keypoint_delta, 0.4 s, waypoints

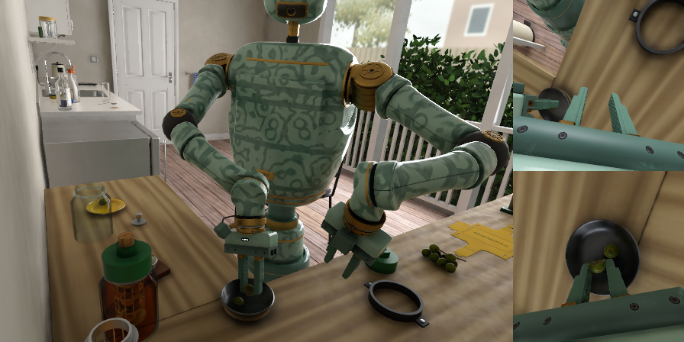R 21 464 586, 7 93 -36, -86 24 45, 24. L 191 368 549, -8 94 33, 70 29 -65, 35. Base. Camera 1304, 2 32 95, 100 -7 0

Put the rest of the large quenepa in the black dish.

R499502501496501501504499497 L500500500500500500500500500 B500500500
